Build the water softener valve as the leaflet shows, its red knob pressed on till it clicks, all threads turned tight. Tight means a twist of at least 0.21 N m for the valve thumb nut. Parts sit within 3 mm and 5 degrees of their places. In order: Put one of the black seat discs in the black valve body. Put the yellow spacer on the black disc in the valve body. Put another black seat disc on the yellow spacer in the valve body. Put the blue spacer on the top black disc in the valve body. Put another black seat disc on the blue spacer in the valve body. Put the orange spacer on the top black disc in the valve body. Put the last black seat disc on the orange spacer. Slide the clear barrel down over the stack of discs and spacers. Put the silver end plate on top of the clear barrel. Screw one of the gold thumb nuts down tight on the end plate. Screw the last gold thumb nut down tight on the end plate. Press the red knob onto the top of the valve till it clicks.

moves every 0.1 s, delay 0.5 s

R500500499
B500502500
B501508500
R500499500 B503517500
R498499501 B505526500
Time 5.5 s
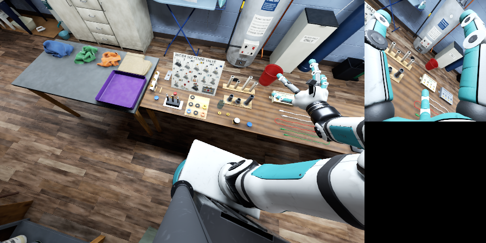C567 R626611343509526596595526484158t500410647i585472647m553573647r447573647l415472647e556525246

B506534500
B507541500
B508548500
B509554500
B510559501
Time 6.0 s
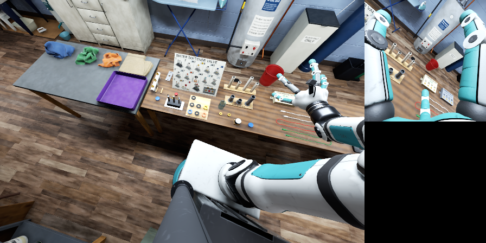C567 R626611343509525596595527484158t500410647i585472647m553573647r447573647l415472647e555525246

B510562501
B511565500
B512568500
B512569500
B511569500
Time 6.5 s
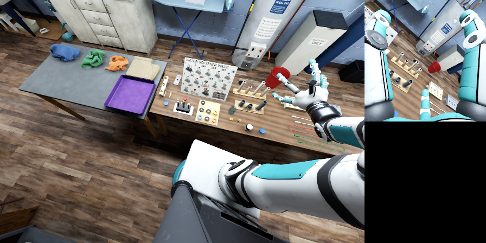C567 R626611343509526596595526484158t500410647i585472647m553573647r447573647l415472647e556525246

B511568500
B511566501
B511562501
B510558500
B509553500
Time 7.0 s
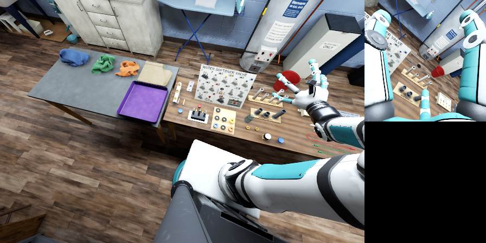C567 R626611343509526596595526484158t500410647i585472647m553573647r447573647l415472647e556525245

B508547500
B507540500
B505533500
B504525500
B503517500
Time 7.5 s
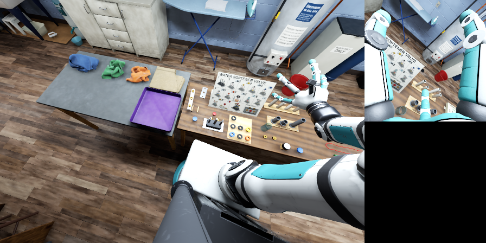C567 R626611343509526596595526484158t500410647i585472647m553573647r447573647l415472647e557525245

B501509500
hold
hold
hold
hold
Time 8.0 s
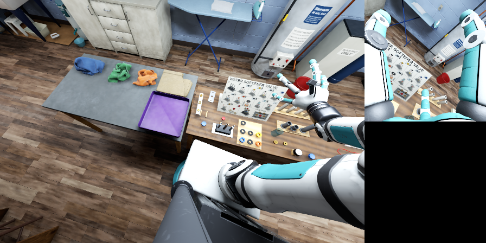C567 R627610343509526596595526484158t500410647i585472647m553573647r447573647l415472647e557525245

hold
Ri502499499l498499499
Ri510497495l490497495
Ri519494489l481494489
Ri518494489l482494489
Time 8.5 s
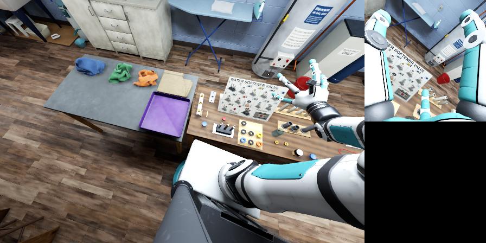C567 R626611343509526596595526484158t500410647i585472647m553573647r447573647l415472647e556525246

Ri516495489l484495489
Ri513496490l487496490
hold
hold
R501500499499500499500
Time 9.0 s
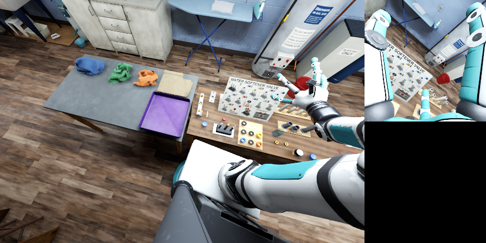C567 R626611343509526596595526484158t500410647i600467639m553573647r447573647l400467639e556525246

R501502496495498495500t500504500m498497500r502497500
R501507493490496491500t500507500m496494500r504494500
R502519488485494486500t500510500m494492500r506492500
R503531484481492483500t500511500m494491500r506491500
R504539482479490482500t500509500m494491500r506491500
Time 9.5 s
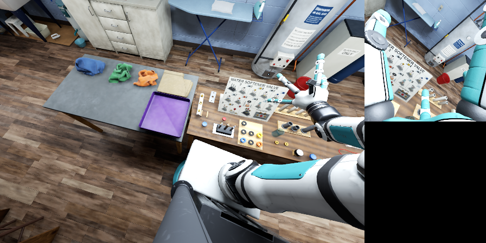C567 R626611343509526596595526484158t500410647i613463629m553573647r447573647l387463629e556525245

R505544481478488482500t500507500m494491500r506491500
R505546481478487483500t500505500m493491500r507491500
R504546481478486484500t500505500m493491500r507491500
R503545481479484485500t500506500m493491500r507491500
R503545481479483487500t500507500m493491500r507491500
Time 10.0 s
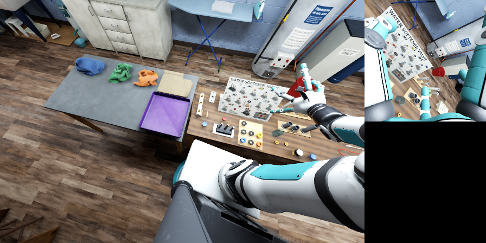C567 R627624336507551586600496494137t500424647i613463629m545562647r455562647l387463629e556525245

R504546481478482488500t500508500m493491500r507491500
R504547481478481489500t500508500m493491500r507491500
R503546482479480491500t500509500m493490500r507490500
R503546482479479493500t500509500m493490500r507490500
R503547484479478494500t500508500m493490500r507490500
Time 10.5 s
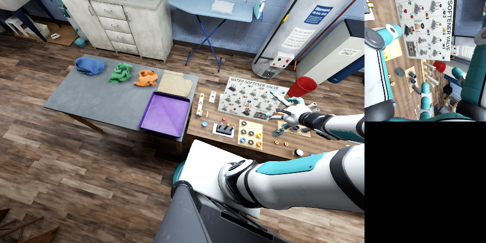C567 R629650325505579561591472529109t500433647i613463629m535549647r465549647l387463629e566526252

R502548486480478495500t500509500m493490500r507490500
R501545490481480497500t500510500m497495500r503495500
R501539493483482499500t500511500m497495500r503495500
R501528496488486499500t500512500
R500518498492491499500t500511500
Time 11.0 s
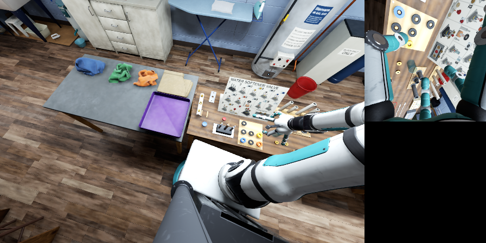C567 R631677315502596527566479572078t500446647i613463629m525535647r475535647l387463629e582533265

R499508498496496500500t500512496i498501502m493491496r507491496l502501502
Rt500502500i499500500m499500500r501500500l501500500
Rt500503499m499499499r501499499
Rt500498501i501500499m503504501r497504501l499500499
Rt500500501
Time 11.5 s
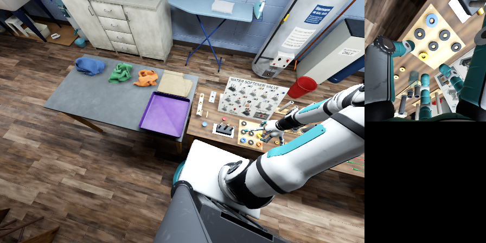C567 R631696311500600501541499591056t500462647i613463629m521528647r479528647l387463629e594544279

Ri501500500l499500500
R500499499
R500498498
hold
hold
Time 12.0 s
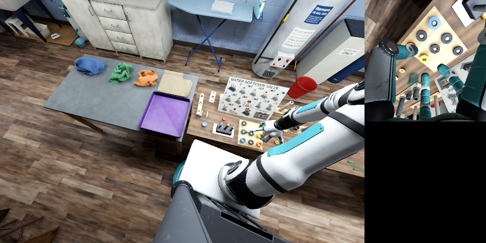C567 R631696311500600500541500591051t500466646i613464629m520527646r480527646l387464629e595544279

hold
R500502499
R499507499e500507500
R499514499e499515499
R500520499e499521500
R500524499e502524501
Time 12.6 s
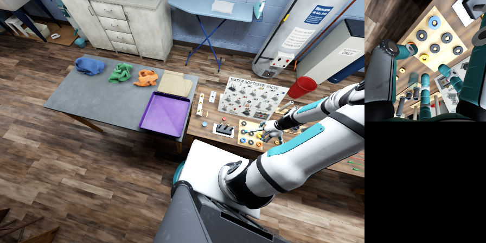C567 R631696311500600500541500591052t500466647i613464629m520528646r480528646l387464629e594544279

R500525499e502524502
R500523499e501523501
R500521499e500522500
R499520499e500521500
R499519499e500520500
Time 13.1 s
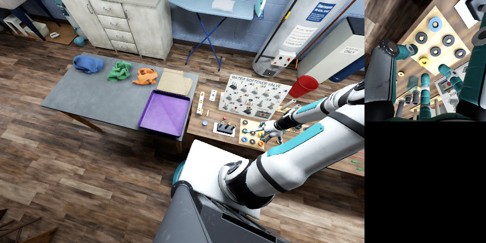C567 R631697311500600500541501591052t500466647i613464629m520528646r480528646l387464629e595545280

R500518499e500519500
R500518499e499519499
R500514499e496517497
R500507499e496510497
hold
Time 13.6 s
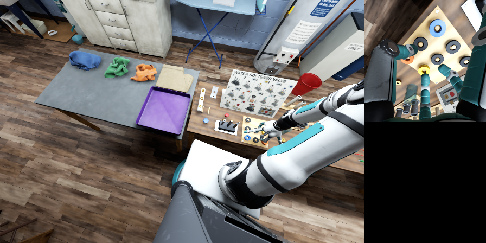C567 R631698311500600500541500591052t500466647i613464629m520528646r480528646l387464629e595545280

hold
hold
hold
R500506498
R501514496
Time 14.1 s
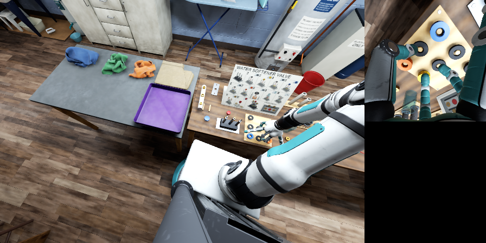C567 R631696310500600500541500591052t500466647i613464629m520528646r480528646l387464629e594544279

R503520495
R504523494
R503523495
R502520496
R501516497
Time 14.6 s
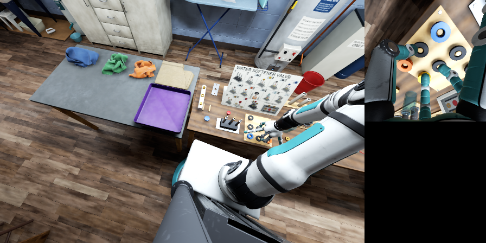C567 R632699310500600500541500591052t500466647i613464629m520528646r480528646l387464629e597546280

R500512498
R499506499
hold
hold
hold
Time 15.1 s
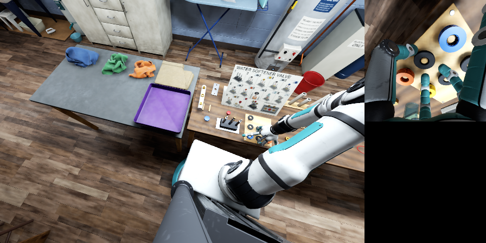C567 R633711308500600500541501591052t500466647i613464629m520528646r480528646l387464629e604553284

Rt500504499m498498500r502498500
Rt500506499m496495500r504495500
Rm494492500r506492500
Rt500504500m498496500r502496500
Rt500504500m497496500r503496500
R500498499t500499500m500499500r500499500
R500490499t500509496i499500501m494492496r506492496l501500501
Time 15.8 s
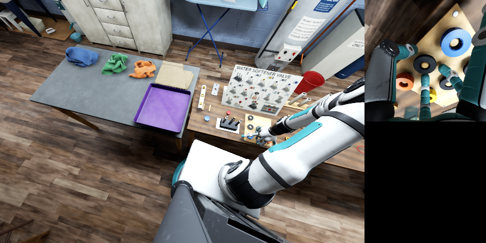C567 R633712308500600500541500591050t500468647i613464629m520527646r480527646l387464629e604555285

R499479500501499500500t500519490i496501504m489485491r511485491l504501504
R495466502501498500500t500526485i493502506m485481487r515481487l507502506
R489457505500497500500i493502506m486482488l507502506
R479456510500497500500i494502505r513481488l506502505
R470460515500497500500i494502505m486481488l506502505
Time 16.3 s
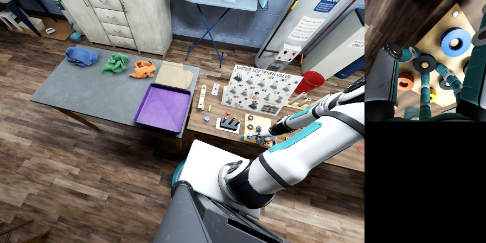C567 R633712308500600500541500591039t500472647i613464629m516522647r484522647l387464629e604553284

R464467518500497500500i494502505l506502505
R460473520500497500500
R457478522500497501500
R456481522500497501500
R455483522500497501500
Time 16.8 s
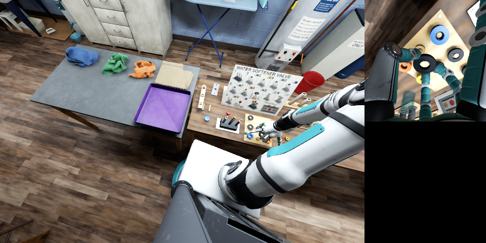C567 R626692312500600501537499593034t500474645i605466636m514520646r486521646l395466636e587539277

R455484523500497501500
R457489522500496501500
R461496520
R473505514501498501500
R486510507501498501500
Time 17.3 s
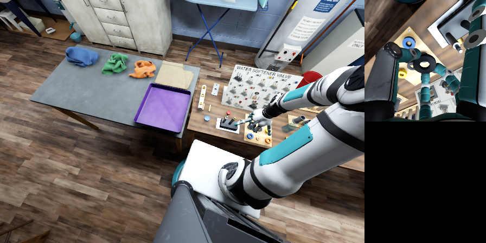C567 R604679323501600500532500595034t500474645i600468640m514520646r486521646l400468640e571532274

R496507502
hold
R501500499
hold
R500500499
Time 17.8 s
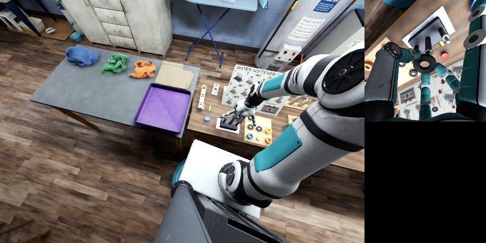C567 R585677334500600500526500596034t500474645i600468640m514520646r486521646l400468640e565532277

R501505499
R502510498
R502512499500500499500r513480487
R501511499
R500510499
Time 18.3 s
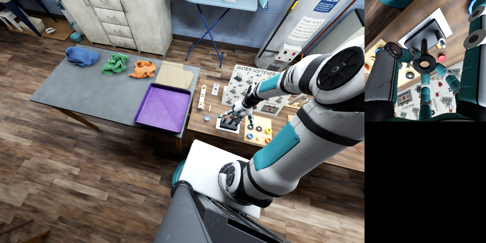C567 R584678334500600500526500597034t500474645i600468640m514520646r486521646l400468640e565533278

R500512498
R501519498
R501526499
R500530499
R500531499
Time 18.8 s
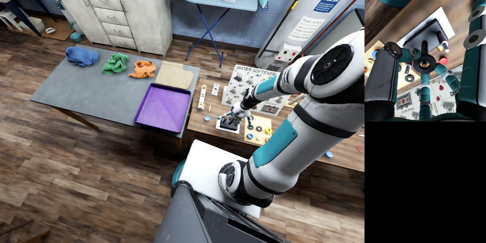C567 R584684334501600500526500597034t500474645i600468640m514520646r485520646l400468640e567535283

R500526499
R501519498
R501510498
hold
R500499499
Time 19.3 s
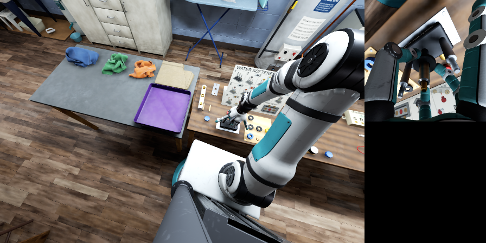C567 R584699334501600500526500597034t500474645i600468640m514520646r485520646l400468640e571543295

hold
Rt500518490m491485491r510485491
Rt500506497m497495497r504495497
Rt500499500m500501500r500501500
Rm500501500
Rr499500500
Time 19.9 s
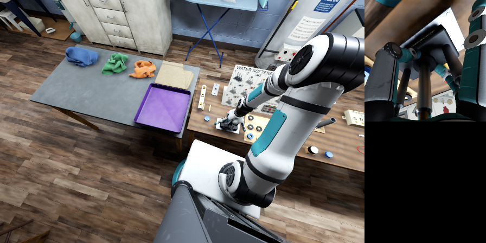C567 R584704334501600500526500597034t500474645i600468640m514520646r485520646l400468640e572547299

Rt500500499m500501500r499500500
Rt500498500m501502500r498502500
Rt500494500i504499497m504506500r496505500l496499497
R500496499t500493501i507498495m505505500r496505500l493498495
R500489499t500496501m504504500r497504500
R501480499500501500500t500499501i507498494r499502500l493498494
R501468498501503500500i506498495l494498495
R502457498503506500500i506498494l494498494
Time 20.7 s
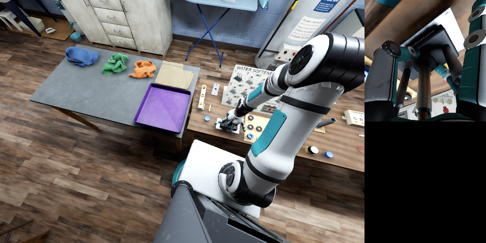C567 R584704334501600500526500597041t500471645i600468640m516523646r483523646l400468640e572547299

R507452497505508499500
R514453496507510498500i502499498l498499498
R527461494510511496500
R538471492512511495500i502499498l498499498
R546485490512510493500i502499497l498499497
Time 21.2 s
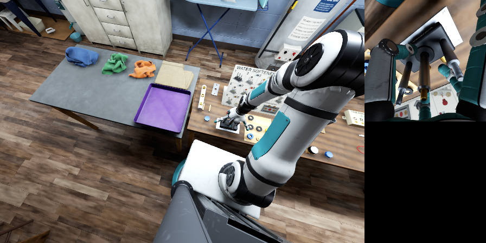C567 R584693334501600501529499596052t500466647i609465633m520527646r480527646l391465633e568538287

R549498489511510492500
R550506490508509494500i503499497l497499497
R551509491504508496500i502499498l498499498
R552511491500508497500
R551512490498508499500i504499496l496499496
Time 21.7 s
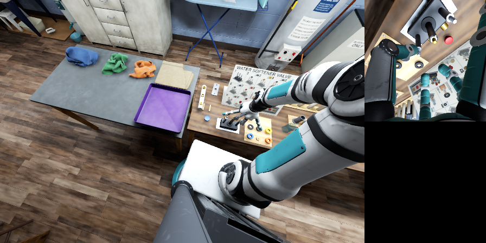C567 R598673332509598518546480586052t500466647i611464631m520528646r480527646l389464631e566529267

R550513491496508502500
R549516491493508505500
R546523492491509508500
R541530493490509510500
R531535495491509510500
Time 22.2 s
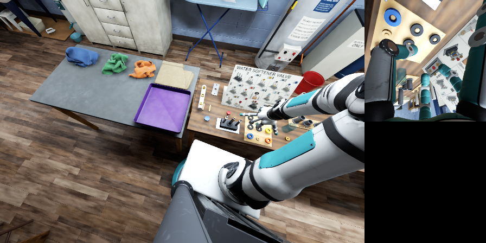C567 R625677327521595524557469576052t500466647i610464632m520528646r480527646l390464632e578533271

R520536497493508509500
R509530498495506506500
R503520499497504504500
R500509499
hold
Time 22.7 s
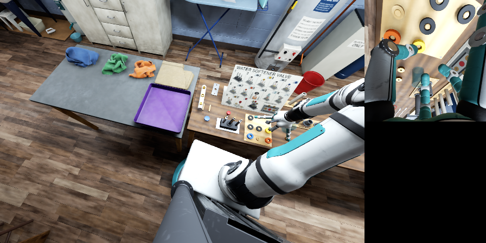C567 R649690323509599507572488569052t500466647i610464632m520528646r480527646l390464632e599547281

hold
hold
R499506500
R499513501
R499516501
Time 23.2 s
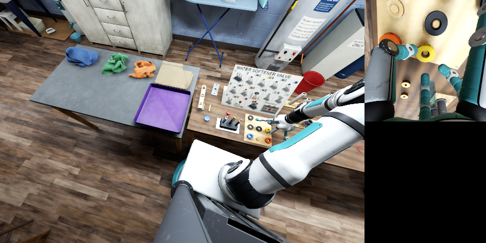C567 R653702322500600500578500563052t500466647i610464632m520528646r480527646l390464632e606556285

R499516500
R499513499500500500500
R500510499
R500506500
hold
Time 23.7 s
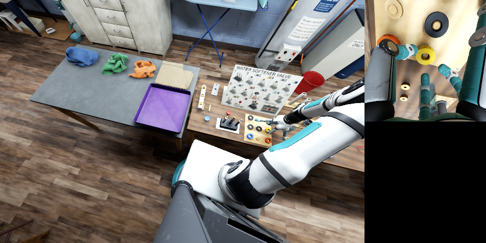C567 R653705322500600500578500563052t500466647i610464632m520528646r480527646l390464632e608559287

R499499499
hold
hold
hold
Rt500504500i502499498m498498500r502498500l498499498
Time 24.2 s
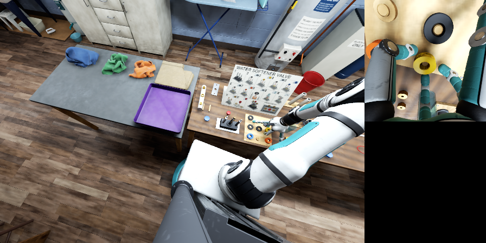C567 R653711322500600500578500563052t500466647i610464632m520528646r480527646l390464632e610563288

Rt500507500m496495500r504495500
Rt500510500m494492500r506492500
Rt500505500m496495500r503496500
Rt500505500m497496500r503496500
R500497500t500505498m498497499r502497499
R500489499500499500500t500515492i499500500m493490494r508489494l501500500
R499478499500498500500t500524486i497501503m488483489r513482489l503501503
